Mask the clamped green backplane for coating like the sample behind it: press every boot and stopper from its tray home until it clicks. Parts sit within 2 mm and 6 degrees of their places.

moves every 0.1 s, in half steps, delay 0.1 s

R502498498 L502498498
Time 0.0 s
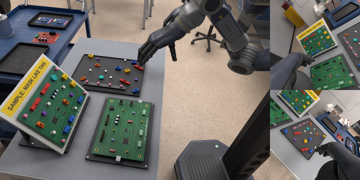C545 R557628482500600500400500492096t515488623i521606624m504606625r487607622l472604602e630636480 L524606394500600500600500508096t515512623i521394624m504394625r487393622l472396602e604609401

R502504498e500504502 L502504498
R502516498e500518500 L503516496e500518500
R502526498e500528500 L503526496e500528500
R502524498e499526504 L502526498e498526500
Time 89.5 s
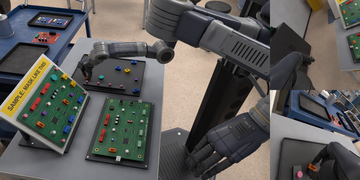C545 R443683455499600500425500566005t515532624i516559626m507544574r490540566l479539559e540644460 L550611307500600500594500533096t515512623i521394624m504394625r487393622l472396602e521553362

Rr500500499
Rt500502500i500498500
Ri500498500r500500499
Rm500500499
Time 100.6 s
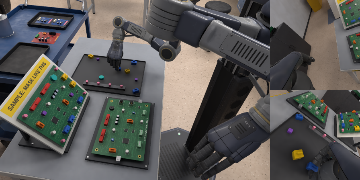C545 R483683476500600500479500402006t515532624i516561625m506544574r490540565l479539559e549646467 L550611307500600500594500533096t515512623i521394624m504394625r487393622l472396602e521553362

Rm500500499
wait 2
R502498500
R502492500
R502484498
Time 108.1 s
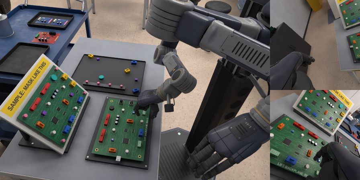C545 R515669387500600499405500532026t515518624i516576625m506544574r490540566l478539559e542643453 L550611307500600500594500533096t515512623i521394624m504394625r487393622l472396602e521553362

R471506621502530500500
R471506621502530500500
R473506621502530500500
R473506621502530502500
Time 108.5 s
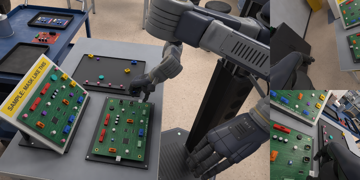C545 R509670410501600499413501550027t515518624i516576625m506544574r490540566l478539559e552646465 L550611307500600500594500533096t515512623i521394624m504394625r487393622l472396602e521553362

R471506621502530502500
R471506621502530500500
R471506621502530500500
R471506621502530500500
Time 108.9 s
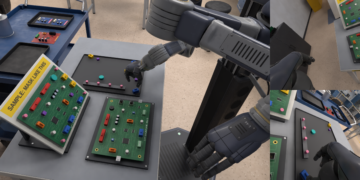C545 R503671436501600499427501568027t515518624i516576625m506544574r490540566l478539559e569646475 L550611307500600500594500533096t515512623i521394624m504394625r487393622l472396602e521553362

R473504619502530502500
R474506615502528502500
R477508599500522500500
R482512578500514500500
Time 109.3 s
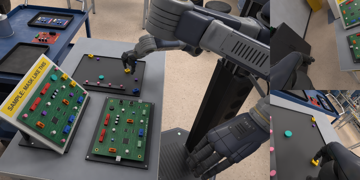C545 R497673464500600499444501583027t515518624i516576625m506544574r490540566l478539559e581643475 L550611307500600500594500533096t515512623i521394624m504394625r487393622l472396602e521553362

R488516549502508502500
R495518525
R500512510
hold
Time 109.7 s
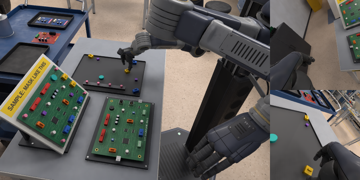C545 R495676471500600500447500585027t515518624i516576625m506544574r490540566l478539559e582643474 L550611307500600500594500533096t515512623i521394624m504394625r487393622l472396602e521553362

R502500500
R502500500500500500500
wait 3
R500500498
hold
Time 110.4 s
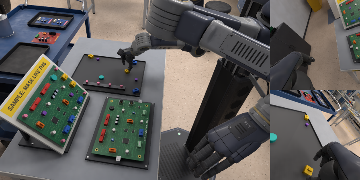C545 R495676471500600500447500585027t515518624i516576625m506544574r490540566l478539559e582643474 L550611307500600500594500533096t515512623i521394624m504394625r487393622l472396602e521553362

hold
hold
R505518503t500508500i499492500
R509534504t500511500i500488500
R508532502t500511500i500488500
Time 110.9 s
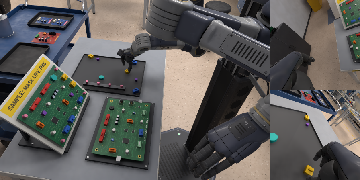C545 R495679471500600500447500585021t515522624i515572625m506544574r490540566l478539559e584642474 L550611307500600500594500533096t515512623i521394624m504394625r487393622l472396602e521553362

R504520501t500504500i500497500
Rt500499500i500499500m500500499
Rt500499500i500498500r500500499l501500499
hold
